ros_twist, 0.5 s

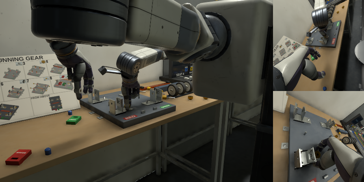R 442 84 871, 0 0 -100, 68 -73 0, 41, tips 15 19 125, 24 75 126, 6 74 125, -10 40 66, -21 39 60. L 363 347 1000, 0 0 -100, -58 81 0, 54, tips 15 -12 124, 24 -82 126, 6 -81 126, -10 -41 66, -21 -39 59. Base. Camera -186 694 1164, 66 -71 -25, -73 -68 -2

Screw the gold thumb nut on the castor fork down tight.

right_twist: {linear: {x: -0.005, y: -0.003, z: 0.036}, angular: {x: 0.00, y: 0.00, z: 0.59}}
right_gripper: {position: 0.041}
right_thumb: {thumb_x: 0.000, thumb_y: 0.000, thumb_z: 0.000}
right_index: {index_x: 0.000, index_y: 0.000, index_z: 0.000}
right_middle: {middle_x: 0.000, middle_y: 0.000, middle_z: 0.000}
right_ring: {ring_x: 0.000, ring_y: 0.000, ring_z: 0.000}
right_little: {little_x: 0.000, little_y: 0.000, little_z: 0.000}
left_twist: {linear: {x: 0.000, y: 0.000, z: 0.000}, angular: {x: 0.00, y: 0.00, z: 0.00}}
left_gripper: {position: 0.054}
left_thumb: {thumb_x: 0.000, thumb_y: 0.000, thumb_z: 0.000}
left_index: {index_x: 0.000, index_y: 0.000, index_z: 0.000}
left_middle: {middle_x: 0.000, middle_y: 0.000, middle_z: 0.000}
left_ring: {ring_x: 0.000, ring_y: 0.000, ring_z: 0.000}
left_little: {little_x: 0.000, little_y: 0.000, little_z: 0.000}
cmd_vel: {linear: {x: 0.000, y: 0.000}, angular: {z: 0.000}}
